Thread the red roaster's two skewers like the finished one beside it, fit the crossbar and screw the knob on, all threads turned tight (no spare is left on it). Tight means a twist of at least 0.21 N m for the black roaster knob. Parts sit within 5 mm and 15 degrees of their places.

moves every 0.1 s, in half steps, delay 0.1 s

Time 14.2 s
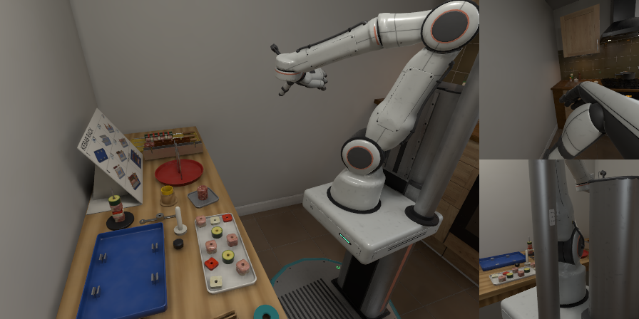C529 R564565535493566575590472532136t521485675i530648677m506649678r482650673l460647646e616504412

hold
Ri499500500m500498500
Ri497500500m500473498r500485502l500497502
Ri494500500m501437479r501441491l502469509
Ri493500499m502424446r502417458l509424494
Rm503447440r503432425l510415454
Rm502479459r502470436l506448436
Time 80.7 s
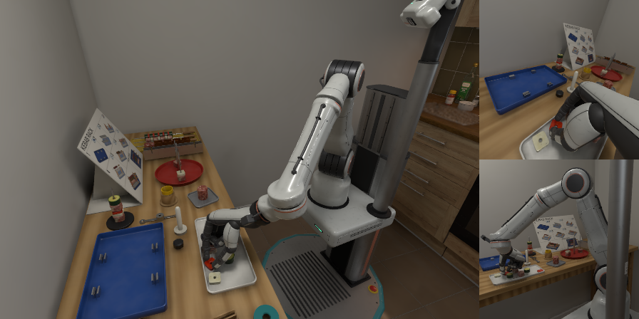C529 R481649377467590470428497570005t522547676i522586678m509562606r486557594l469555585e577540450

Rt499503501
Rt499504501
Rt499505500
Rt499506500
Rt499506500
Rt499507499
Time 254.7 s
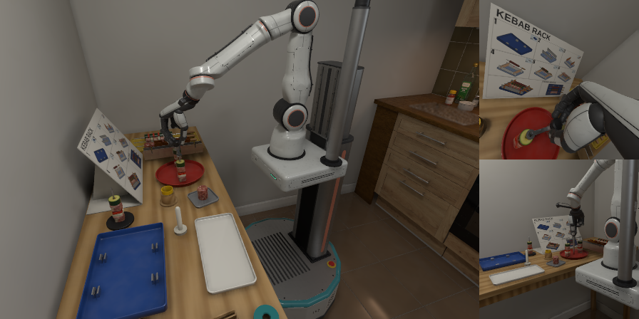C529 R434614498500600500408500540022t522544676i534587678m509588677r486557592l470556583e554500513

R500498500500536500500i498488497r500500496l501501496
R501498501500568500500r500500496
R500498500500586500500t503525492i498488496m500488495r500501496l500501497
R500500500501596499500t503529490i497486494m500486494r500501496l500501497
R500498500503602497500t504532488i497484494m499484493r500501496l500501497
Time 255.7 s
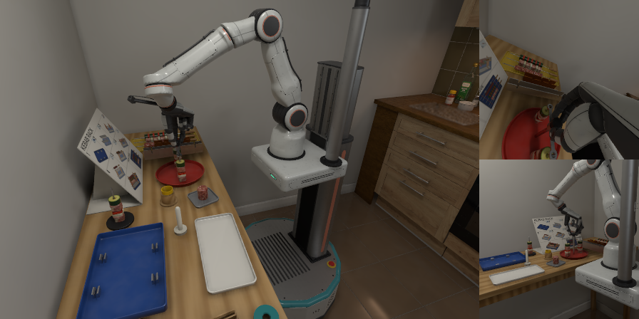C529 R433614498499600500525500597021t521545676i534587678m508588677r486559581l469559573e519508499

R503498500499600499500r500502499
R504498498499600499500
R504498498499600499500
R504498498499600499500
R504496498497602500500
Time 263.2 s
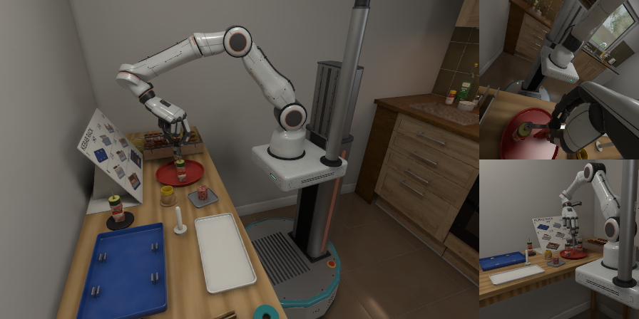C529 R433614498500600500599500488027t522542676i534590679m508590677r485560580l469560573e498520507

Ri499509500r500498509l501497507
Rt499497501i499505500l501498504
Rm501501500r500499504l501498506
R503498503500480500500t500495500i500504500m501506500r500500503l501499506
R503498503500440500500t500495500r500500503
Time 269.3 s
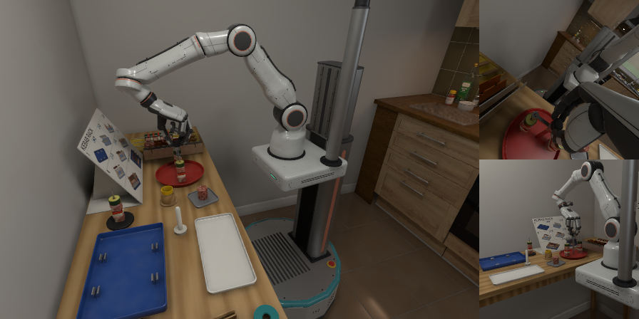C529 R433614499500600501596500528020t515545676i534583678m510589679r486561580l469559573e499519502

R501496499499526501500
Rt516534488
hold
hold
Rt509518495i498493497m498488495
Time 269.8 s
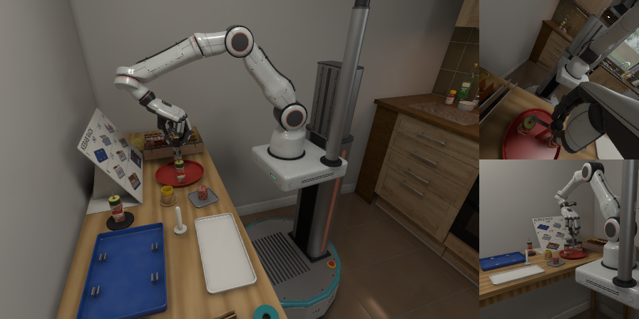C529 R433614499500600501598500518020t516544676i534582677m510589679r486561580l469559573e498519503

R501498499t499500500i500499500m500499500
Rt499499500i500501500m500501500
Rt500499500i500502500m501501500
R501498499t501499500i500502500m500501500
Rt501498500i500502500m500502500
Rt503492500i500511500m499507499r500499502l501498503
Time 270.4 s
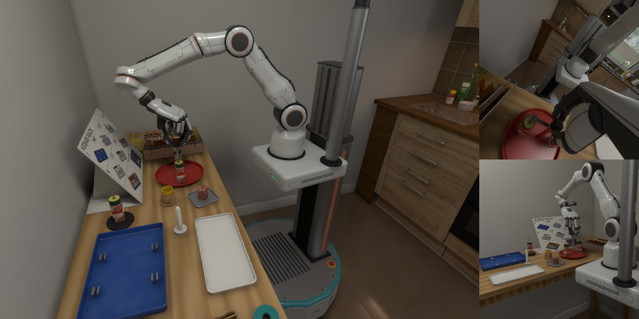C529 R433614498500600500599500517026t514542676i535585678m510592679r486561580l469559573e498519503

Rt505494501i500513500r500497509l501497505
Rt505497500i499509500m499503499r500499507l501497508
Ri499502500r500499504l500499505
Rt502501500m500499500r500500503
Rm500499500l500500502
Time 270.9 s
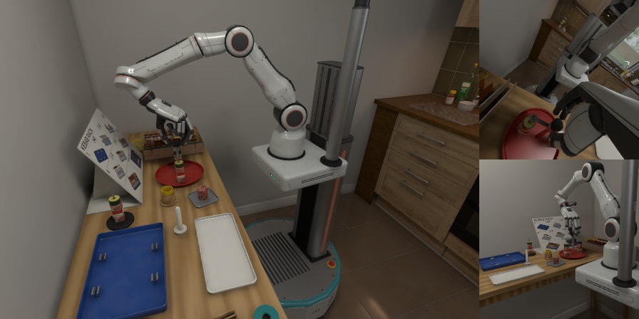C529 R433614498499600500599500517040t520536676i534597678m509598678r486558588l469556580e499519503

Rr500500503l501500502
Rr500500503l501500502
Rl501500502
Rr500499502l500500502
Rr500499502
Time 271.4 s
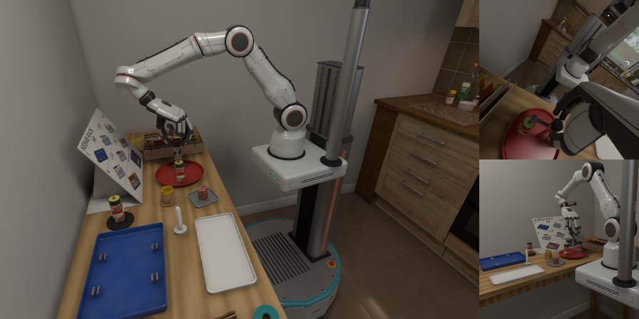C529 R433614498500600500599500517039t521536677i534597678m509597678r486558593l470556584e499519503

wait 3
R503486500
R504472501t500497500i500503500m500503500
R509458503501498501500
R517450502507494501500
R535454500514486505500
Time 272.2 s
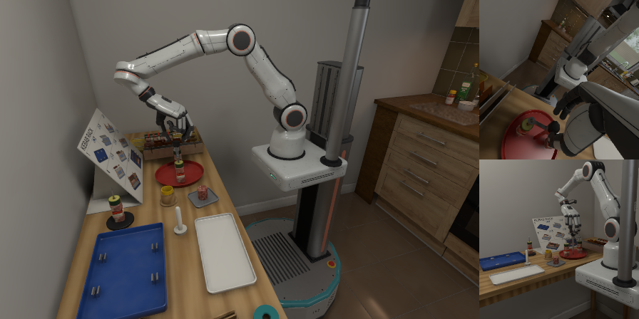C529 R434609499499600501598501517044t521534677i534599678m509599678r486557594l469556584e501518504

R552464502521478506500
R562468504526474508500
R562470504526474508500
R561472505524476506500
R557474507523478505500
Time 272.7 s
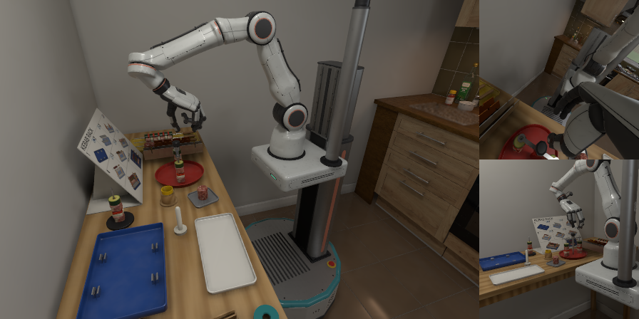C529 R448598500489597520592503539045t521533677i534600678m509600678r486557594l469556584e522507501

R543480504519484504500
R527488503511490502500
R511496502506496500500
hold
hold
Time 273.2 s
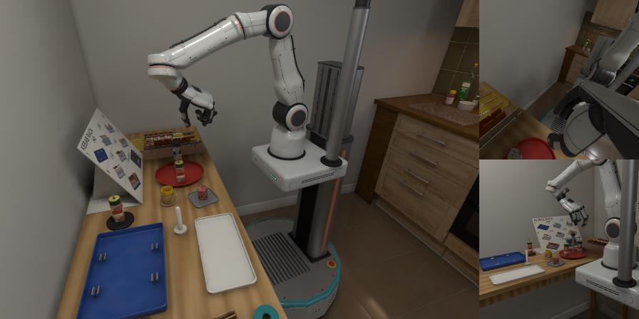C529 R455594501482594529587501550045t521533677i534600678m509600678r486557594l469556584e529504502

R501500501
hold
hold
hold
hold
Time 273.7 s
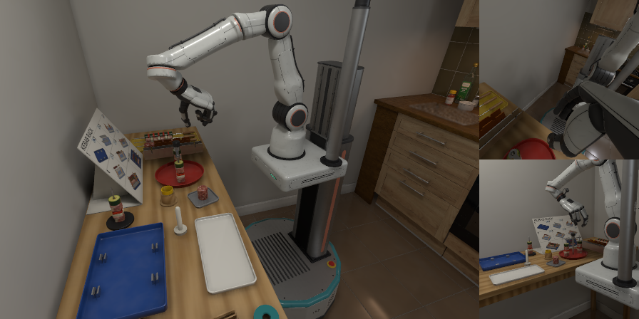C529 R455594501483594530587500549045t521533677i534600678m509600678r486557594l469556584e529504502

hold
hold
hold
hold
hold
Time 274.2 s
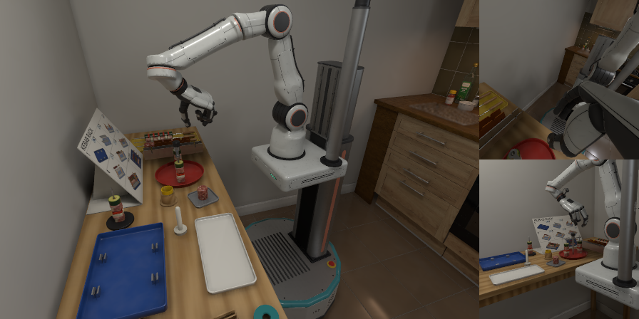C529 R455594501483594530587500549045t521533677i534600678m509600678r486557594l469556584e529504502

done
